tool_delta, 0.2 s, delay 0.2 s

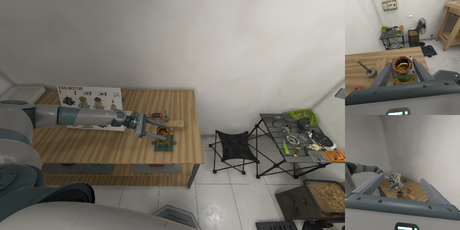R 403 210 212, -81 7 59, 58 27 77, 128. L -56 661 432, 84 55 4, 5 0 -100, 73. Base. Head 16 49. Camera 1645, 0 76 65, 100 0 0

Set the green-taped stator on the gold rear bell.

R500500500500500500500 L483500508496501503490 B500500500 E500500
